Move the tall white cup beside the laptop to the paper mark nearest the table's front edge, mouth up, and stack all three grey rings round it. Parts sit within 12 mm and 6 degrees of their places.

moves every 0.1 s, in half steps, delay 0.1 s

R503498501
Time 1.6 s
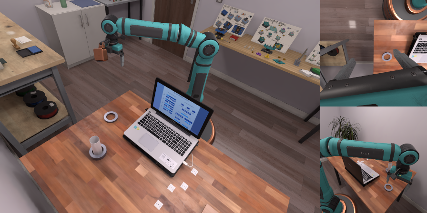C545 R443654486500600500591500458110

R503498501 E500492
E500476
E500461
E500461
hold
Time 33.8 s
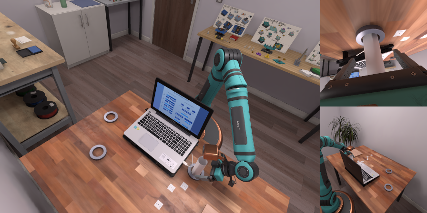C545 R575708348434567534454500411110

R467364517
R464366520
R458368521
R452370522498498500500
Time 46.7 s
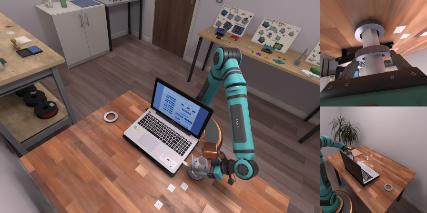C545 R574711349434567534454500411091

R500546502
R499538502
R497528503
R495520503
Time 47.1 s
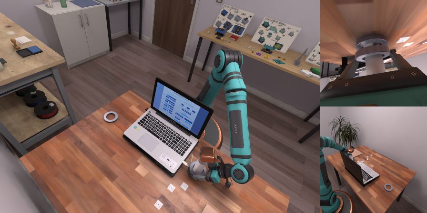C545 R574720349434567534454500411091

R495512505
hold
hold
hold
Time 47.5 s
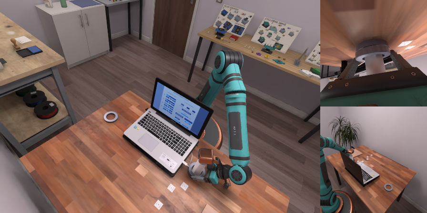C545 R573723349434567534454500411091

R499498502500500500519
R500494500
R509476496500498500500
R518452491500494500500
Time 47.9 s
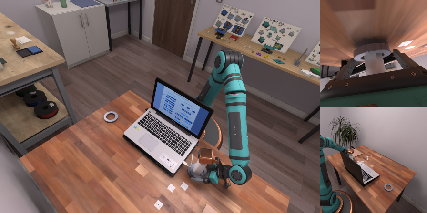C545 R573723349434567534454500411110

R519414493500488500500
R512384497500482500500
R499364504500476500500
R489358508500474500500
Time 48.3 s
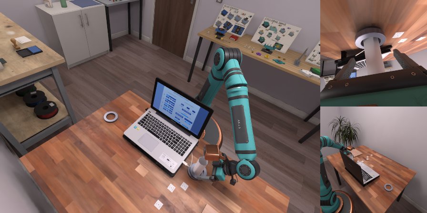C545 R576708348432567529461500408110

R478360515500472500500
R468362520500470500500
R458364527500468500500
R451368531498466500500
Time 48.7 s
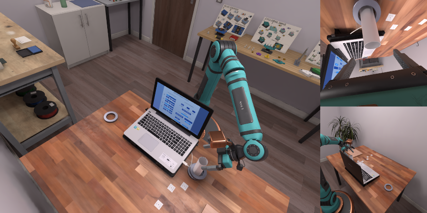C545 R572684350428567517477501403110

R443374539498464502500
R434382545498462502500
R425392551500462502500
R416404557500460502500
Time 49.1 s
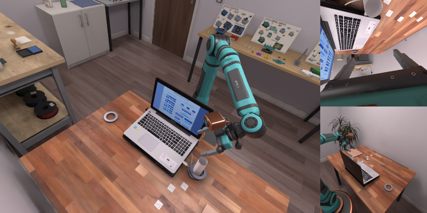C545 R563663356426567501499501400110

R406420563500460502500
R401434568497458501500
R401450569497460501500
R405460569497460501500
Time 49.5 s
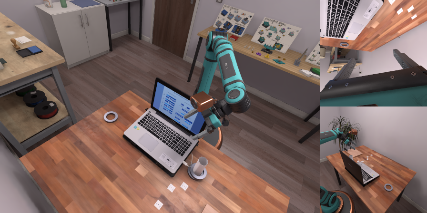C545 R546650366428568484523501403110

R411472566499462502500
R416480561499466502500
R420486559499468502500
R425490555497470500500
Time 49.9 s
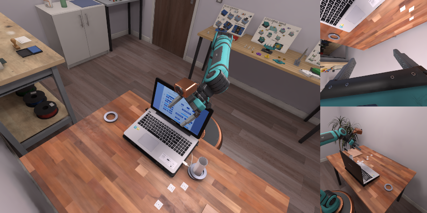C545 R531646377434568468544501410110

R429494553497470500500
R432494552499472501500
R433496552499472501500
R432496553499474501500
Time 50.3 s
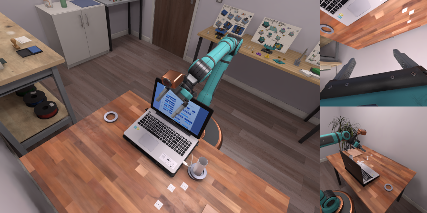C545 R519645386441568456559500419110

R432496553498474501500
R433496553501474502500
R431498555501472502500
R431498556501472502500
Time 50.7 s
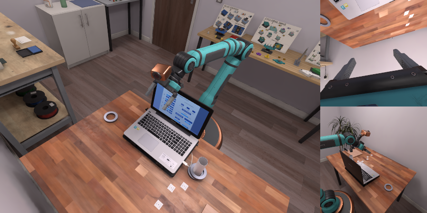C545 R507644395448567447571500430110

R427500558500470500500
R424500562500468500500
R417504568500466500500
R409512574501464502500
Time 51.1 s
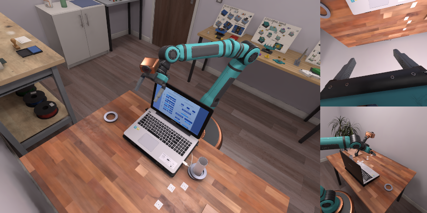C545 R495644405459567438583500444110

R405526580501462502500
R402540580500462500500
R405554579500462500500
R409570574502462500500
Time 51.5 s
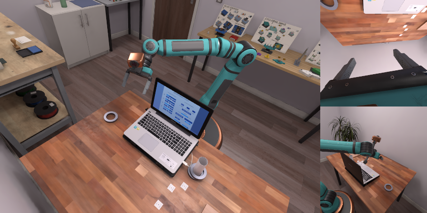C545 R479649418473567430593500464110

R417582569502464500500
R423594562502466498500
R430602556500466498500
R433608550500468498500
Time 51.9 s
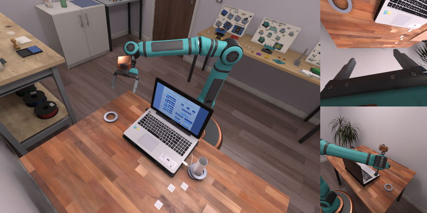C545 R464663430488567426599500485110

R437614548500470500500
R441616543502474500500
R445618540502476500500
R448620537502478500500
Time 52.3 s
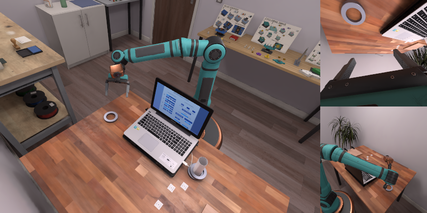C545 R453683438502567425600501503110

R449622534501482498500
R451624529
R455622525
R467600514
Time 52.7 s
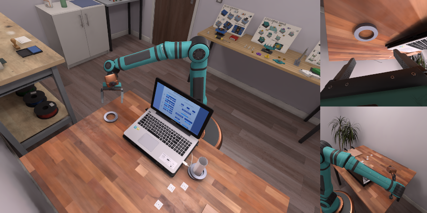C545 R443704443509567426599500512110

R479574505
R492538499501500503500
R498516499
hold
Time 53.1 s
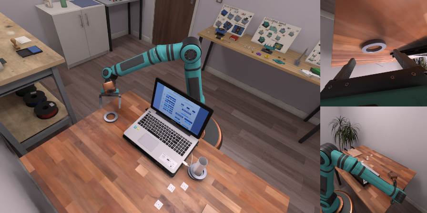C545 R440717444509567426599500513110

R502498501500500500500
hold
R503498499
R504500495
R506506489
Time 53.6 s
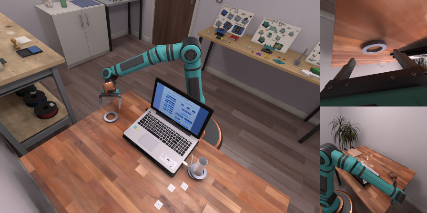C545 R439717444509567426599500513110

R508516477
R510526467
R510532461
R508532462
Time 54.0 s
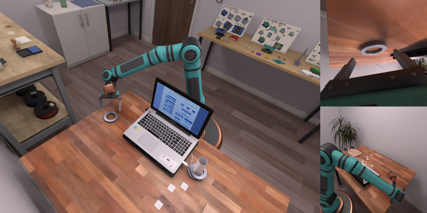C545 R440720441509567426599500513110

R507526469
R505520474
R504512482
R502508488
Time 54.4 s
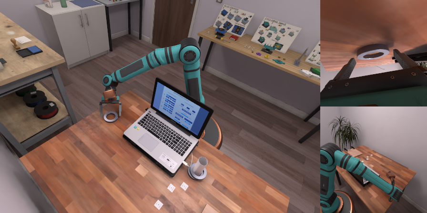C545 R441725435509567426599500513110

hold
R503500499
hold
R502498501500498500473
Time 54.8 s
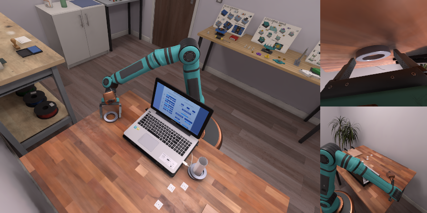C545 R441727433509567426599500513110

hold
hold
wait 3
R502494501
R502488501
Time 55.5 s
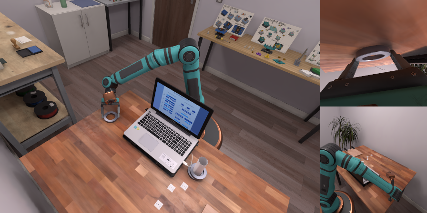C545 R441727433510567426599500513091

R502474501
R504460501
R502444501
R504434501
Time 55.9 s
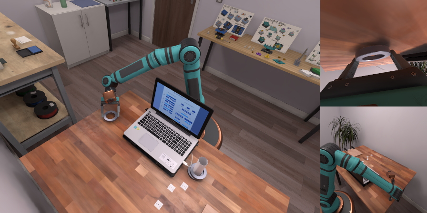C545 R441724433510567426599500513091

R502434501
R502448501
R502466501
hold
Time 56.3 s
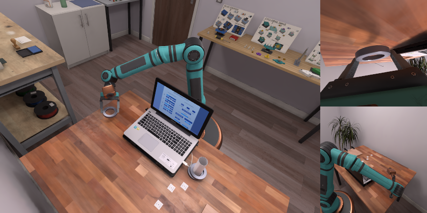C545 R441714433510567427599500513091

hold
R502496501
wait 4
R504496500
hold
hold
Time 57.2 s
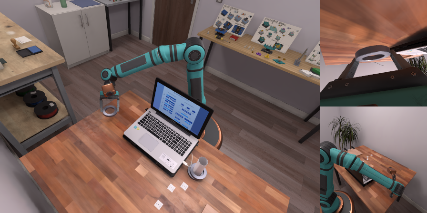C545 R442712433510567426599500513091

hold
hold
R504486500500502500500
R508472497500506500500
R514448490500512500500
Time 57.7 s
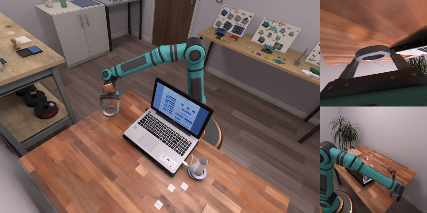C545 R442711433510567426599500513091

R521426484500518500500
R532402475499524502500
R544386466499532502500
R553380459498538501500
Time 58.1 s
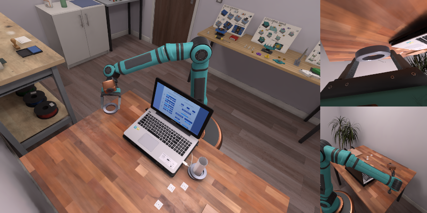C545 R445701430503567426600499504091

R560382452498542500500
R565392450498546500500
R571402447500548502500
R576418446500548502500
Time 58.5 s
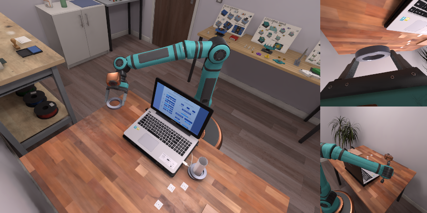C545 R454681423486567427598499480091

R579430444500548502500
R582446442498548502500
R582456441498548502500
R584466444499548502500
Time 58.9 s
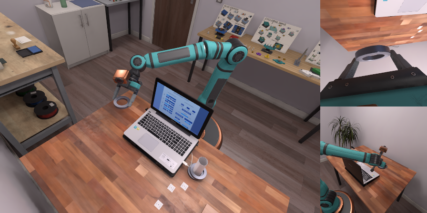C545 R467669413465567435588499453091

R583476446500546500500
R578482449500542500500
R573490453498540501500
R566492455498538501500
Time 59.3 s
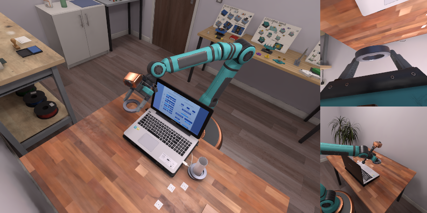C545 R481665403449568447572500430091

R564496459498536501500
R564498458500536500500
R565500459499536498500
R569502459499538499500
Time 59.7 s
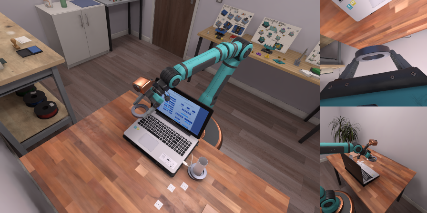C545 R492664395438567460555500416091

R572504458499540499500
R574506455500542500500
R577508453499544502500
R585510450500546500500
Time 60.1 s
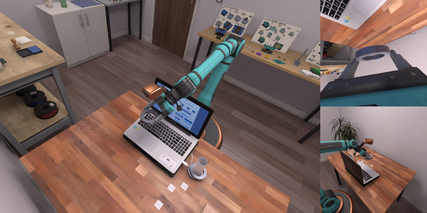C545 R504665388430567475534500406091

R592512446500546500500
R597516444501548498500
R602522443501548498500
R606528441501550498500
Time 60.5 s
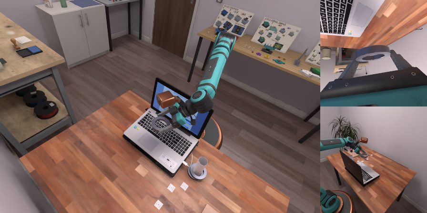C545 R519667379425566494507499400091

R613532440500550498500
R617538440502548498500
R620542440502544496500
R619544440502540496500
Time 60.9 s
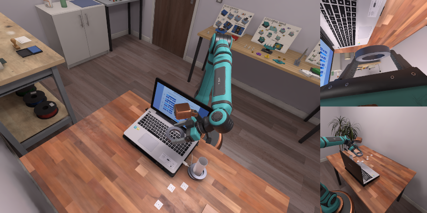C545 R538672368426566515479498402091

R619546441502538496500
R613546442502530498500
R605544447502520498500
R588538453
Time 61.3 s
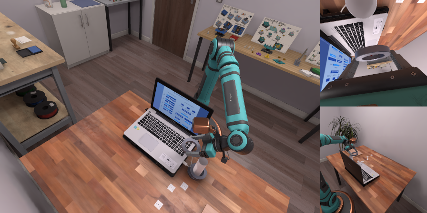C545 R558680357431566531458499409091

R572532463
R550524476501502496500
R533516484
hold
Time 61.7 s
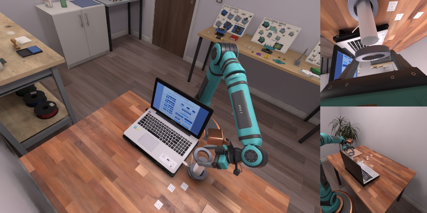C545 R572686350433566534454499411091

hold
R500500502
hold
hold
hold
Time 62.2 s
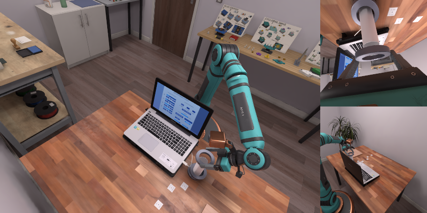C545 R574687349434567534454500411091

hold
R497498503500502500500
hold
R497498503
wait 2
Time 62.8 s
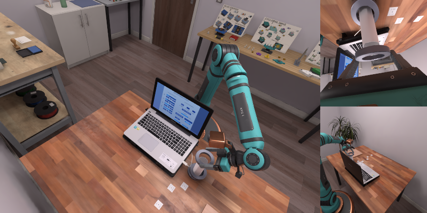C545 R573687349434567535453500412091

R499504502
R501514502498498499500
R501532502
R501548502
R500566502
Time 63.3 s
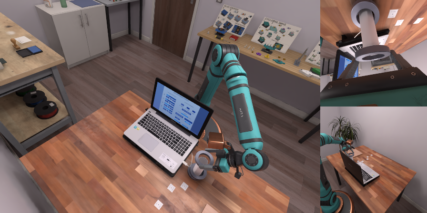C545 R574690349434567534454500411091

R500576502
R502578501
R502574501
R502564501
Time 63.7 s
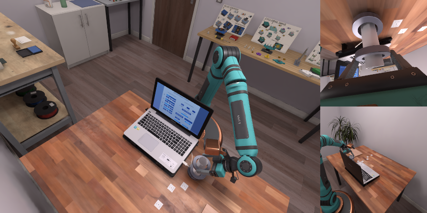C545 R574703349434567534454500411091

R500558502
R500548502
R499542502
R498534500
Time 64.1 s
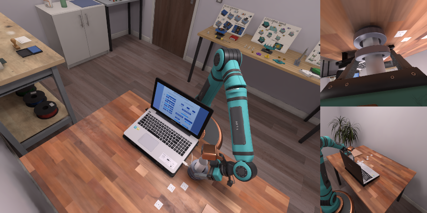C545 R574714349434567534454500411091

R498526500
R499518502
R499510502
hold
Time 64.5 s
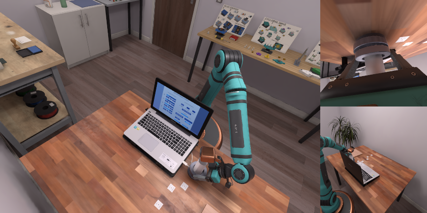C545 R574719349434567534454500411091

hold
hold
R499498502500500500519
R500496502
R506492499
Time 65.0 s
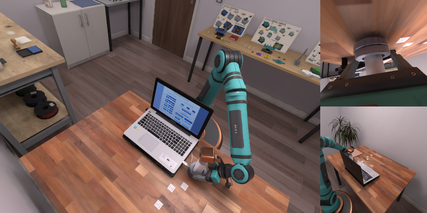C545 R574719349434567534454500411096

R513482495500502498500
R524464490499504496500
R533446483499506494500
R536422478496510493500
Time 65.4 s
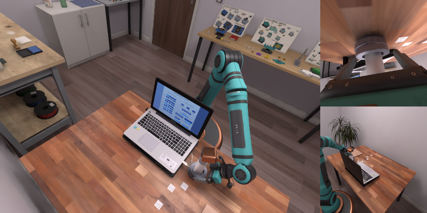C545 R576717348435568534453500412110

R529406477495512491500
R510394478493514490500
R489392480493516490500
R467402480492516488500
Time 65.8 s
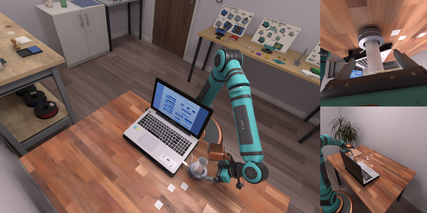C545 R581702343441572536448500415110

R451416478491516488500
R435438473491516489500
R423456469491516489500
R413482462490516489500
